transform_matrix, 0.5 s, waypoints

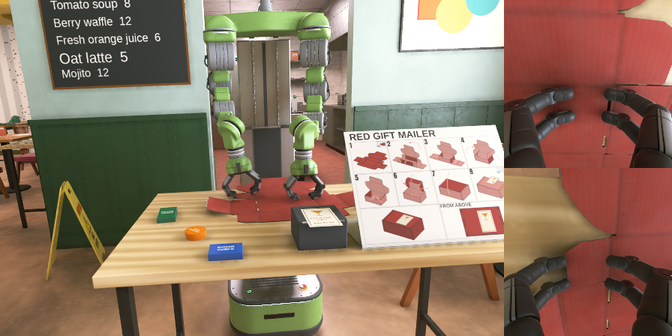R 348 -137 10, -4 14 -99, 1 99 14, 51, tips 18 -35 132, 18 32 130, -18 32 130, -18 -35 131. L 408 74 -1, 1 1 -100, 0 100 1, 38, tips 18 28 130, 18 -27 129, -18 -26 130, -18 28 130. Base. Camera 1500 -173 368, -97 6 -22, 7 100 -4
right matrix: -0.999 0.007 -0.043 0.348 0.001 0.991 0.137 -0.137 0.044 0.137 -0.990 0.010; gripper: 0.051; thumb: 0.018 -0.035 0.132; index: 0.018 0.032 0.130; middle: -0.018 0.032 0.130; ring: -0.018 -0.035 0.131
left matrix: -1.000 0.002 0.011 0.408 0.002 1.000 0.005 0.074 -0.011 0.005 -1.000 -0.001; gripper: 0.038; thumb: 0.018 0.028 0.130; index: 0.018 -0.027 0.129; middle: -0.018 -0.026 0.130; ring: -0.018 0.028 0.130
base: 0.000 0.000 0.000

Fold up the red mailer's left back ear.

right matrix: -0.999 0.009 -0.048 0.350 0.002 0.990 0.142 -0.126 0.049 0.141 -0.989 0.036; gripper: 0.035; thumb: 0.018 -0.027 0.129; index: 0.018 0.032 0.131; middle: -0.018 0.032 0.131; ring: -0.018 -0.028 0.130
left matrix: -1.000 0.001 0.001 0.406 0.001 1.000 0.002 0.075 -0.001 0.002 -1.000 -0.014; gripper: 0.041; thumb: 0.018 0.027 0.133; index: 0.018 -0.031 0.134; middle: -0.018 -0.030 0.134; ring: -0.018 0.028 0.132
